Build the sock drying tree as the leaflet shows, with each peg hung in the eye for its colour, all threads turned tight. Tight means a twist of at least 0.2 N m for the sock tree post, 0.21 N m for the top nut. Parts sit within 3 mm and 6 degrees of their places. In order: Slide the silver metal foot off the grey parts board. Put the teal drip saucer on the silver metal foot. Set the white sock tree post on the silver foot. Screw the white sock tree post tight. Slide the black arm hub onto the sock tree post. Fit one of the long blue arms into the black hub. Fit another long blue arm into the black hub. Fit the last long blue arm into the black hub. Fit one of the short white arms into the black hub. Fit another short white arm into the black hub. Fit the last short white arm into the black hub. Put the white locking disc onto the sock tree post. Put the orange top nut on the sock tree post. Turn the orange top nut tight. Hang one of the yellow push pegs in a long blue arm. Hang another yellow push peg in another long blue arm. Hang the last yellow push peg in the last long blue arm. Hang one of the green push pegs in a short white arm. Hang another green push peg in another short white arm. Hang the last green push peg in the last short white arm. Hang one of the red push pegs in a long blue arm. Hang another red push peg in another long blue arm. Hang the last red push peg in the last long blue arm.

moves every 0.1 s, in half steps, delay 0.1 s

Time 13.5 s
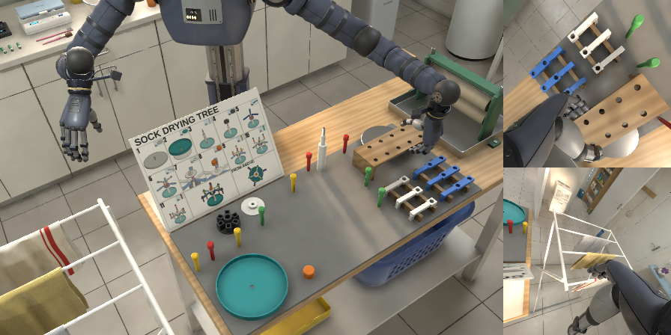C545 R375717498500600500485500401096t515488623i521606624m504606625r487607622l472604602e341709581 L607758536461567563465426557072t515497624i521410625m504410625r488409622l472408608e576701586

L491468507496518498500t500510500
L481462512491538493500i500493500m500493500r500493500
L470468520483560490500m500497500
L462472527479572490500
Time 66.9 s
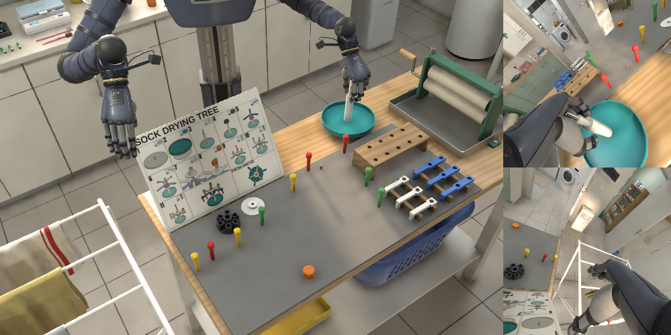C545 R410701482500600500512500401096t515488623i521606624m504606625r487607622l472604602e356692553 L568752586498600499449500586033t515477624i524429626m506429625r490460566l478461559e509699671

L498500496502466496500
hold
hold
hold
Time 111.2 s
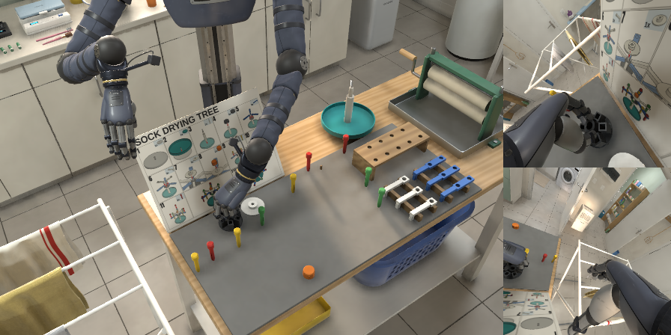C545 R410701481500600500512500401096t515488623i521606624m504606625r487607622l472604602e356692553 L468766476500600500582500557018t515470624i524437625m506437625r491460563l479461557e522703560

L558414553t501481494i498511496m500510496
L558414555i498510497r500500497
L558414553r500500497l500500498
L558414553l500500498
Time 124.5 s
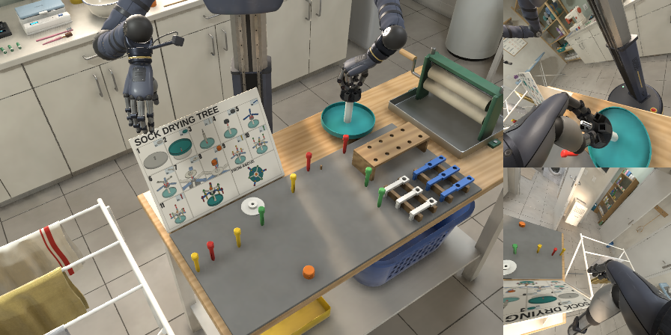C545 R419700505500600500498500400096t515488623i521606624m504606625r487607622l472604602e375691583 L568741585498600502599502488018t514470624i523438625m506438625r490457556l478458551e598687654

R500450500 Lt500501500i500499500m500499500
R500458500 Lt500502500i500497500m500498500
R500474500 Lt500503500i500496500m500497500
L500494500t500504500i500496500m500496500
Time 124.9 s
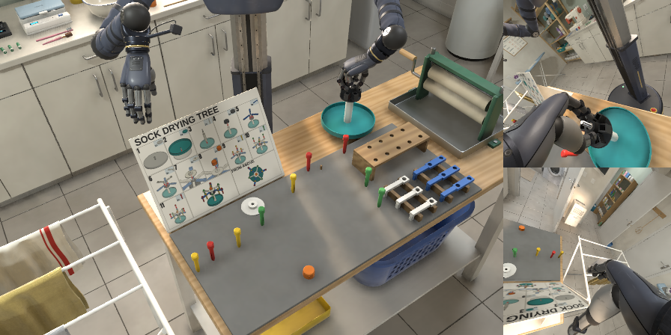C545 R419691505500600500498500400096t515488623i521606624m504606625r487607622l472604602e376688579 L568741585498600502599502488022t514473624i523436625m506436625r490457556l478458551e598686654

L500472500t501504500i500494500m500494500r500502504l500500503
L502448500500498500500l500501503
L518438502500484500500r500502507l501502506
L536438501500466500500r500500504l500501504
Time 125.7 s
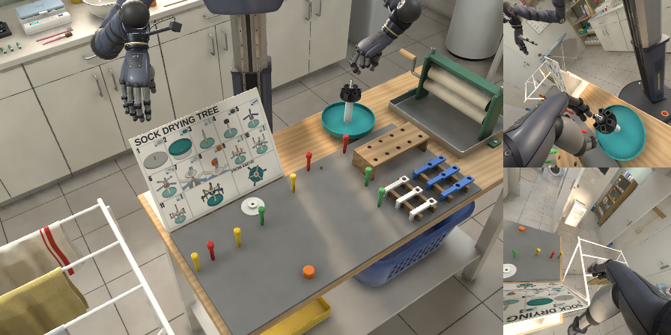C545 R419691505500600500498500400096t515488623i521606624m504606625r487607622l472604602e376688578 L581722585499600500595501530033t515477624i523429625m506429625r490459563l478460558e593684665

L526484498500474498500r500500502l500500501
hold
L502500500
Lr500501501l501501501
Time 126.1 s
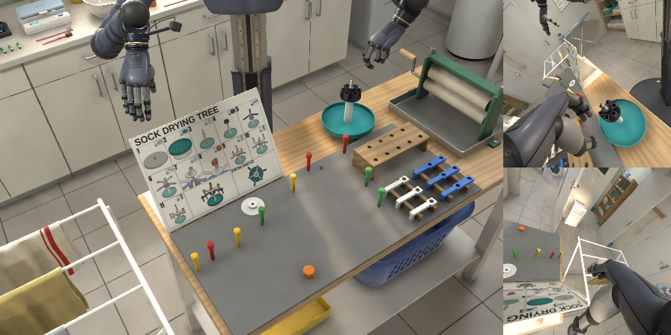C545 R419691505500600500498500400096t515488623i521606624m504606625r487607622l472604602e376688578 L585719584500600500589500545033t515477624i523429625m506429625r490459565l478460559e591685667

R500500502
R500510502e500510502 L500510500e500510500
R500526500e500526502 L500526500e500528500
R500540498e500540502 L500540500e500540500
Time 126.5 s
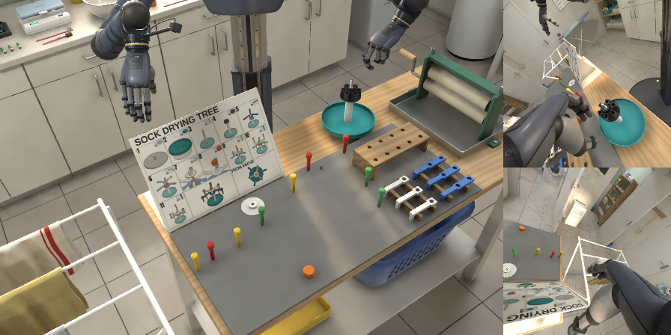C545 R419693505500600500498500400096t515488623i521606624m504606625r487607622l472604602e376691579 L586722585500600500589500545033t515477624i523429625m506429625r490460566l479461560e591687667

R500544498e500542500 L500544498e500542500
R500536500e500540498 L500536498e502540500
R500520502e500524498 L500520500e502526500
hold
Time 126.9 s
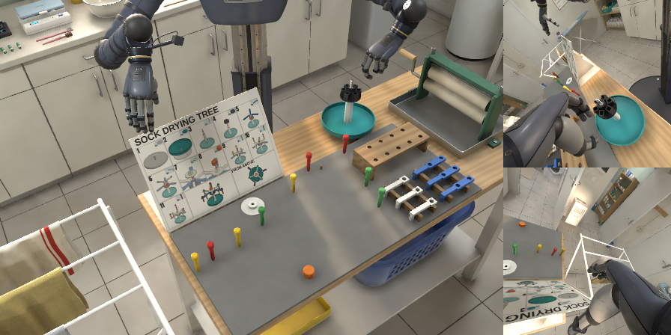C545 R419701505500600500498500400096t515488623i521606624m504606625r487607622l472604602e376699578 L586729584500600500589500545033t515477624i523429625m506429625r490460566l479461560e591695666

hold
hold
hold
L502502496500498500500t500502500i500498500m500498500
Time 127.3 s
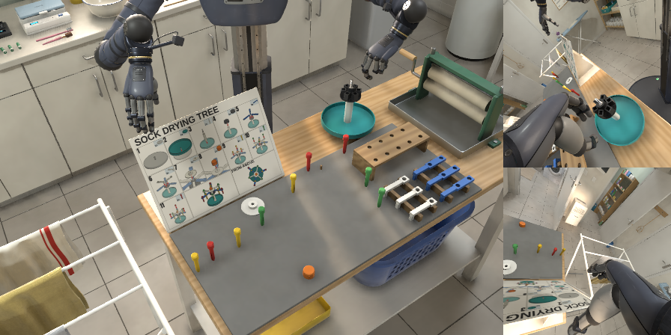C545 R419701505500600500498500400096t515488623i521606624m504606625r487607622l472604602e376698579 L586729584500600500589500545033t515477624i523429625m506429625r490460566l479461560e591695666

L512512479500484500500t500510500i500490500m500490500
L526524456500466500500t500510500i500490500m500490500
L542534433500450500500
L551542418500440500500
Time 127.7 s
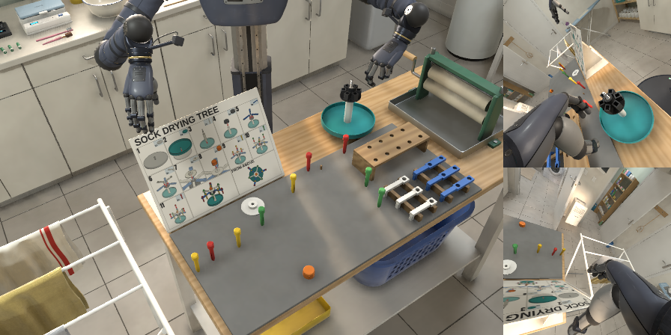C545 R419701505500600500498500400096t515488623i521606624m504606625r487607622l472604602e376698579 L591734576500600501577500564052t515486624i523420625m506420625r490460566l479461560e592698663

L554546412498434500500
L554546410498432498500
L556546410498430498500
L556544410498430498500
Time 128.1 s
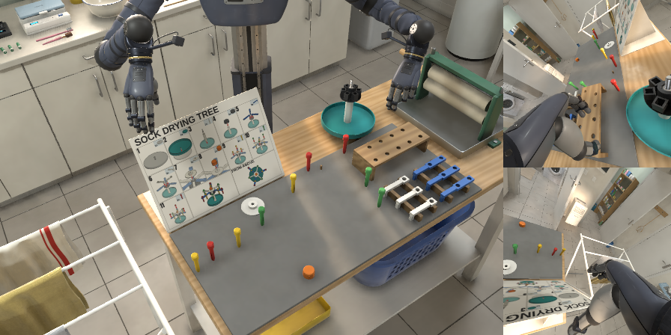C545 R419701505500600500498500400096t515488623i521606624m504606625r487607622l472604602e376698579 L603744557499600501538500593053t515487624i523419625m506419625r490460566l479461560e592705652

L554546410498432498500
L554546410498432498500
L556546410498432498500
L554546410498432498500
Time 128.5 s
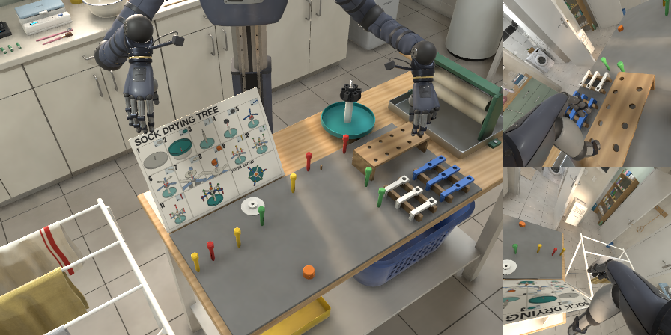C545 R420701505500600500498500400096t515488623i521606624m504606625r487607622l472604602e376698579 L614754538499600501488499599053t515487624i523419625m506419625r490460566l479461560e590713637

L552544414498434498500
L545544424498440498500
L531546448498460498500
R500500500 L514544473500480498500
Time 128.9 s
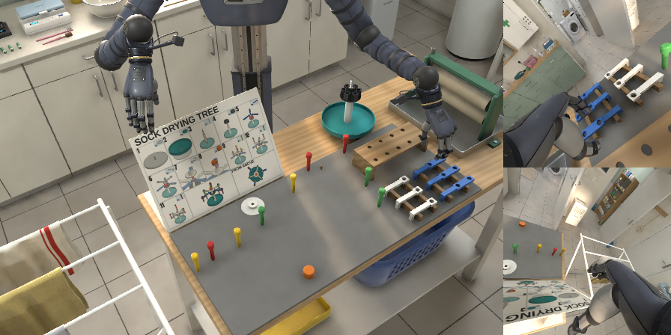C545 R419701505500600500498500400096t515488623i521606624m504606625r487607622l472604602e376698579 L624764522499600500450500587054t515487624i523419625m506419625r490460566l479461560e583719618

L505528492
hold
L498502502
hold
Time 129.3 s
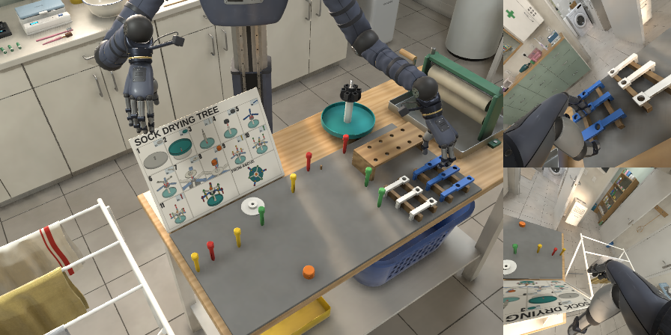C545 R420701505500600500498500400096t515488623i521606624m504606625r487607622l472604602e376698579 L624767521500600500447500585054t515487624i523419625m506419625r490460566l479461560e582720616

hold
hold
L500514500498500500500t500491500i500508500m500508500
L500526500t500487500i500512500m500512500
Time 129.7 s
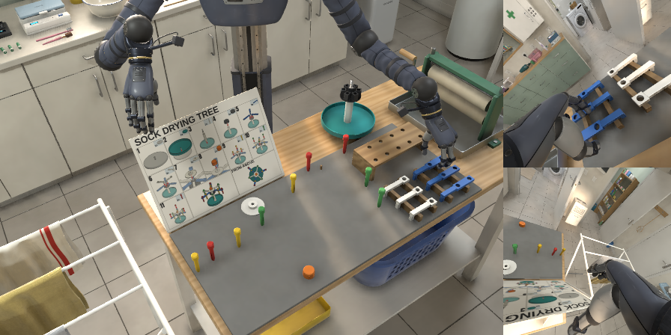C545 R419701505500600500498500400096t515488623i521606624m504606625r487607622l472604602e376698579 L624768521500600500447500585051t515486624i523420625m506421625r490460566l479461560e581720616

L498530500t500488500i500512500m500511500
L500524498t500490500i500512500m500511500
L500516500t500491500i500510500m500510500
Lt500492500i500505500m500504500
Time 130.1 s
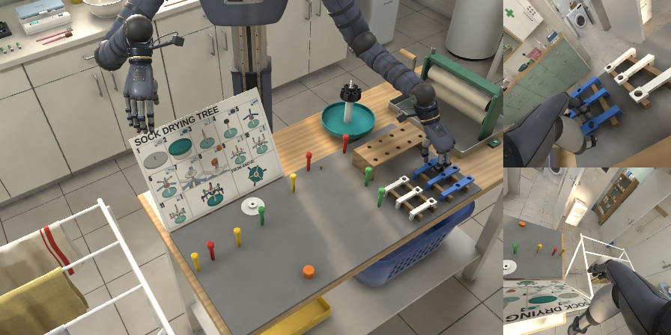C545 R419701505500600500498500400096t515488623i521606624m504606625r487607622l472604602e376698579 L624774521500600499447500585021t515472624i523436625m506436625r490460566l479461560e580721615

Lt500497500i500504500m500504500
Lt501497499i500503499m500502499
Lt501490496i499507497m500506497r500500497l500500498
Lt502481493i498510496m500509496
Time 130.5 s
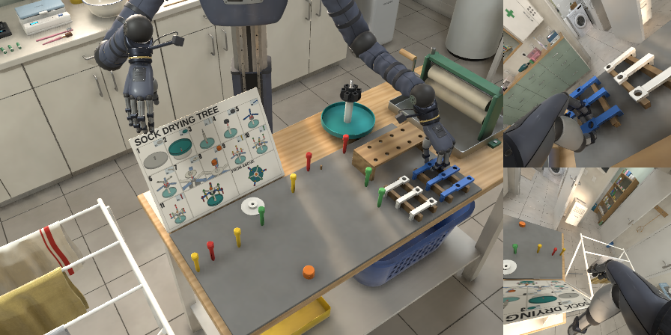C545 R419701505500600500498500400096t515488623i521606624m504606625r487607622l472604602e376698579 L624774521500600499447501585018t515471624i524438625m506438625r490460566l479461559e580721615

L500484500t502480493r500500497l501500497
L500454502m500509497r500500497l501499497
L493424507500506498500i499510497r500500497
L480404518498518496500r500500497l500500498e523488534
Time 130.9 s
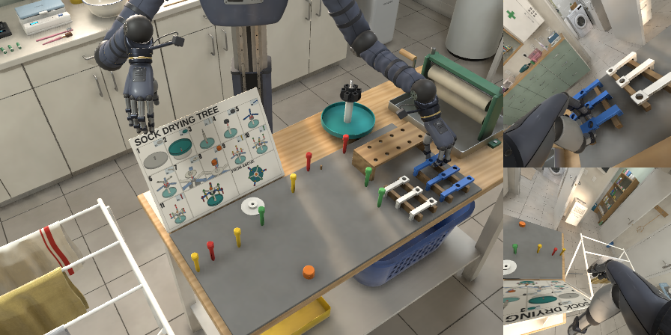C545 R420701505500600500498500400096t515488623i521606624m504606625r487607622l472604602e376698579 L624765522501600499449501586016t515469624i523439625m507438625r491460562l479460556e582720617

L465402535497536492500m499509496r500500497l500500498e527482559
L447416552495556488500e531474585
L434436565493568487500r500499497l500499498e530466599
L432452568491572487500
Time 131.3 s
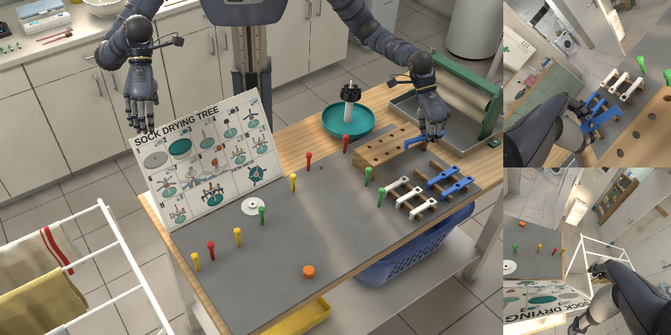C545 R419701505500600500498500400096t515488623i521606624m504606625r487607622l472604602e376698578 L614747531508599494483507598016t515469624i524439625m506438625r491460559l479460553e588715634

L432460570489572489500
L432462570487574491500r499499499l500499498
L432462570485574493500e507454581
L434464569482574494500e498462568
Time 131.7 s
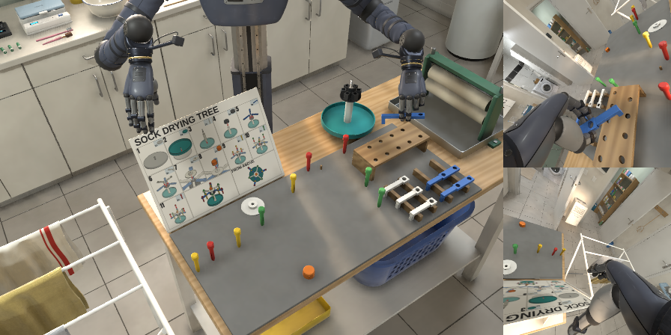C545 R420701505500600500498500400096t515488623i521606624m504606625r487607622l472604602e376698578 L599738546510597479537516592016t515469624i524439625m506438625r490459557l479459551e591705654

L434466571482574496500r500499499e491470555
L436464569482574498500e490476543
L440466567484570503500e493484530
L445468559486564505500
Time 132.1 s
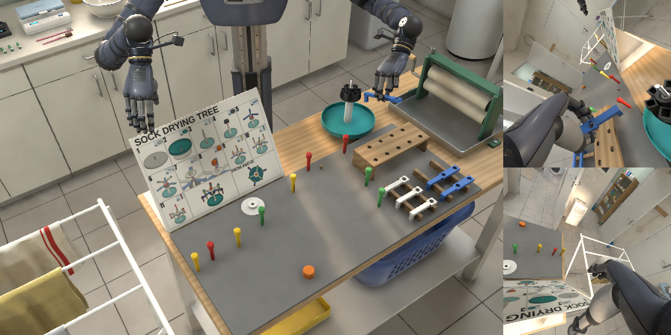C545 R419701505500600500498500400096t515488623i521606624m504606625r487607622l472604602e376698578 L585731560497594465578524558016t515469624i524439625m506438625r490458556l478459551e589700664

L458482545490550505500
L476504526494532503500
L489514513498514502500
hold
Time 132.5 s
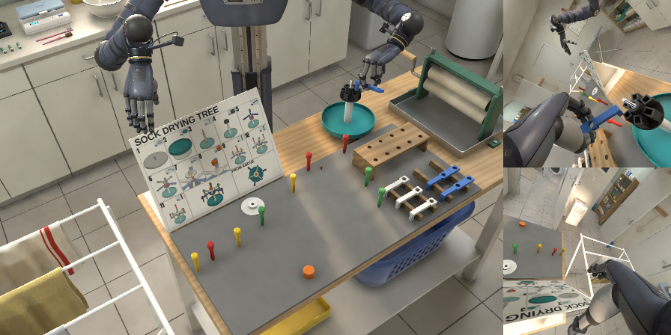C545 R419701505500600500498500400096t515488623i521606624m504606625r487607622l472604602e376699578 L578730567486591462589529535016t515469624i524439625m506438625r490458556l478459551e588700665

hold
hold
L500506498502502502500
L500512498
L500512498502502502500
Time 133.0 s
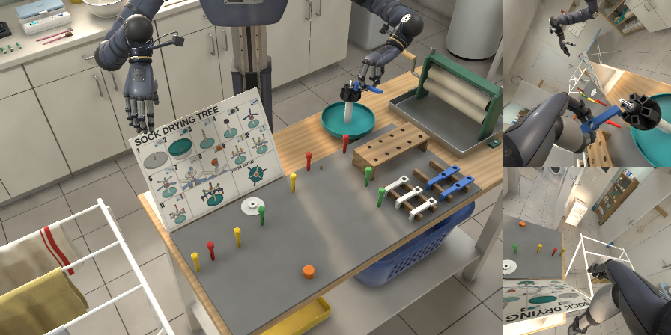C545 R419701505500600500498500400096t515488623i521606624m504606625r487607622l472604602e376699578 L578731567484591463589529534016t515469624i524439625m506438625r490458556l478459551e589700665

L500510500
L500508500
L500506502
hold
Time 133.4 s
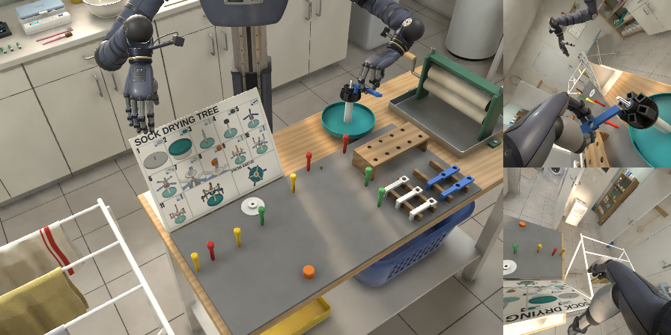C545 R420701505500600500498500400096t515488623i521606624m504606625r487607622l472604602e376699578 L578733567483592463589530534016t515469624i524439625m506438625r490458556l478459551e588700664

L500500504
L502500504
hold
L498504498506500497500
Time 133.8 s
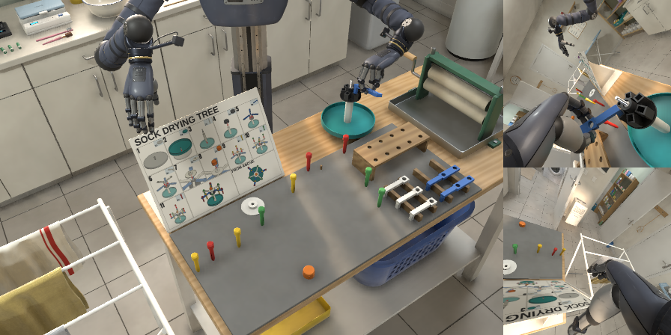C545 R419701505500600500498500400096t515488623i521606624m504606625r487607622l472604602e376699578 L578733567484592463589530534016t515469624i524439625m506438625r490458556l478459551e588700665

L497508494512500495500
L495510490521500492500
L495514486529500488500
L493518483533500485500
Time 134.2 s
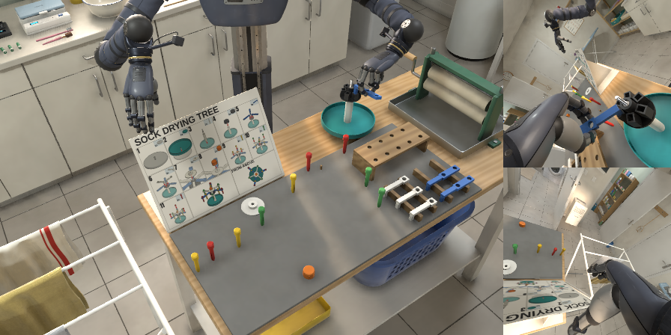C545 R419701505500600500498500400096t515488623i521606624m504606625r487607622l472604602e376699578 L578735566488596474591521537016t515469624i524439625m506438625r490458556l478459551e595697660

L493520483533500485500
L495518486529500488500
L497514490523500492500
L498508496512500495500
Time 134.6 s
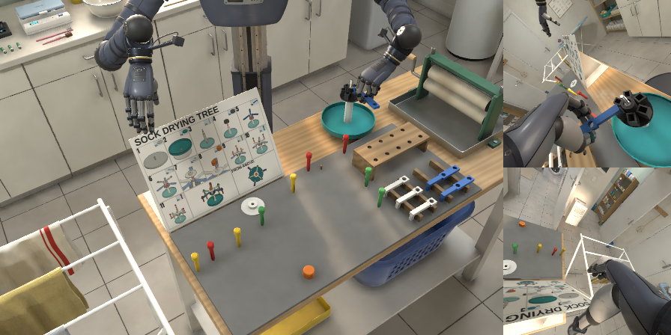C545 R419701505500600500498500400096t515488623i521606624m504606625r487607622l472604602e376699578 L577740564498600497592503539016t515469624i524439625m506438625r490458556l478459551e605691649

hold
hold
hold
hold
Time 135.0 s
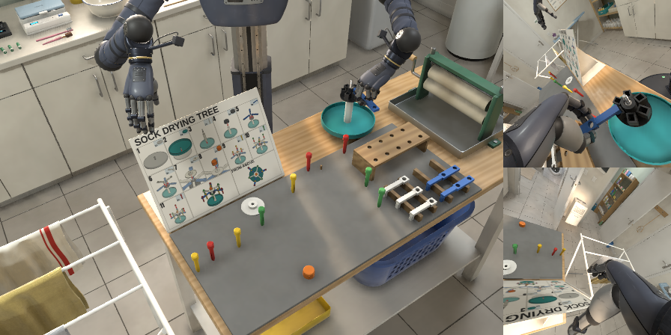C545 R419701505500600500498500400096t515488623i521606624m504606625r487607622l472604602e376699578 L577740564499600501592500540016t515469624i524439625m506438625r490458556l478459551e606690648

L498504500
L496508498
L496510500
L500510502498496500500
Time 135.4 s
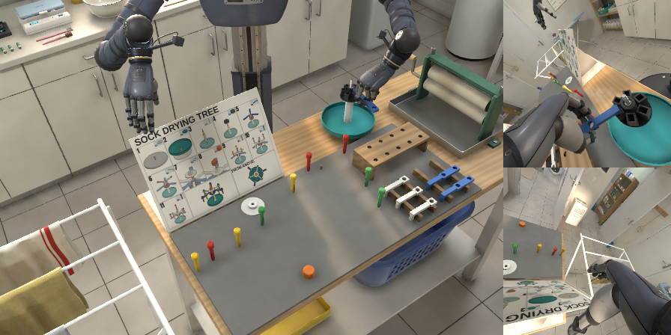C545 R420701505500600500498500400096t515488623i521606624m504606625r487607622l472604602e376699578 L576742563499600501592500539016t515469624i524439625m506438625r490458556l478459551e605691648

L511506507498482500500
L523502514500466500500
L534500523500448500500
L539498531500438500500
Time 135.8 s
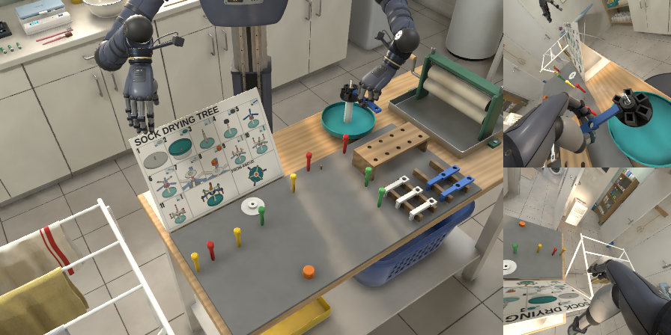C545 R419701505500600500498500400096t515488623i521606624m504606625r487607622l472604602e376699578 L580743565499600500583501555016t515469624i524439625m506438625r490458556l478459551e600693656

L537498539500434500500e441504579
L531500539500436500500e428516572
L523500534500446500500e421534551
L514500525500460498500e437528535
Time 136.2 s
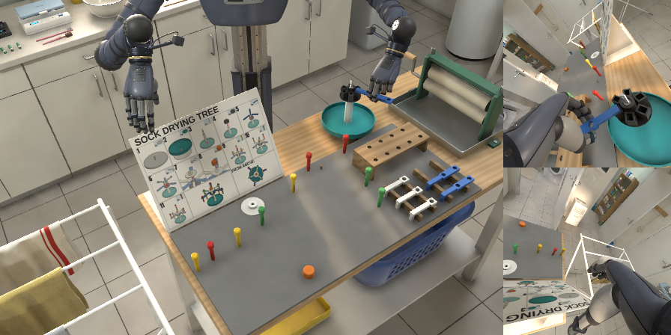C545 R420701505500600500498500400096t515488623i521606624m504606625r487607622l472604602e376698578 L587743573498600499549501587016t515469624i524439625m506438625r490458556l478459551e585697671

L507500515502480498500e468512517
Le492502505
L502500500500500500500
hold
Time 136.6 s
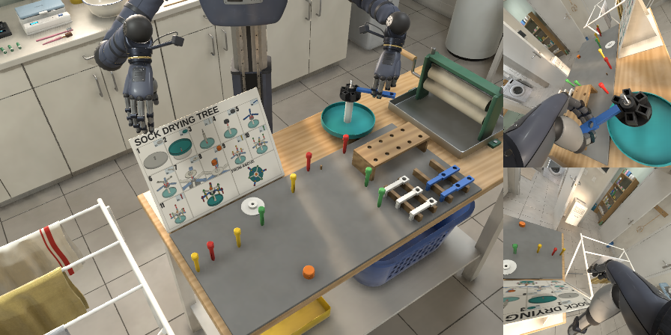C545 R419701505500600500498500400096t515488623i521606624m504606625r487607622l472604602e376698579 L589743576499600500537500593016t515469624i524439625m506438625r490458556l478459551e581699673

Lt502486496i499507498m500507497r500499500
L498498500t501495499i500503499m500502499
Lt500501500i500499500m500499500r500501500
Lt500502500i500498500m500498500r500501500
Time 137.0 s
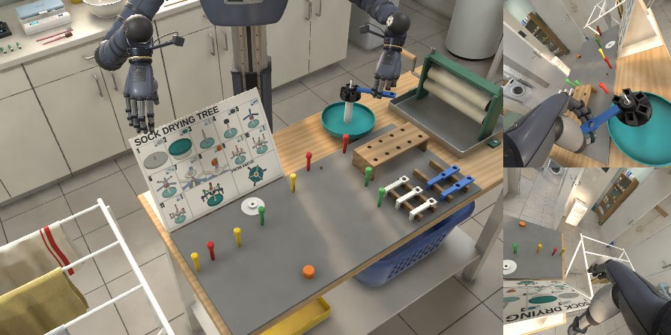C545 R419701505500600500498500400096t515488623i521606624m504606625r487607622l472604602e376698579 L589742576499600500537501593017t515470624i524438625m506438625r490457556l478459551e581699673

Lt500503500i500497500m500497500
Lt500504500i500496500m500496500
L500496500t500512500i500487500m500487500r500500503l500500503
L500478498500498500500t500514500i500484500m500484500r500501504l500501503
